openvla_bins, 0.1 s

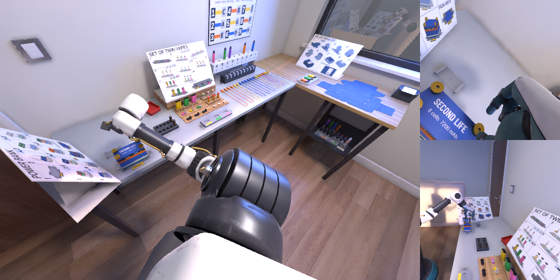R -350 -22 695, -3 66 75, -78 -48 40, 16, tips 15 25 124, 15 69 125, 6 43 74, -10 40 66, -21 39 59. Base. Head -69 47. Camera 647, 3 -67 -74

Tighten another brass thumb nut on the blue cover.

128 130 131 128 126 127 43 128 128 128 128 128 128 128 128 128 128 128 128 128 128 128 128 128 128 128 128
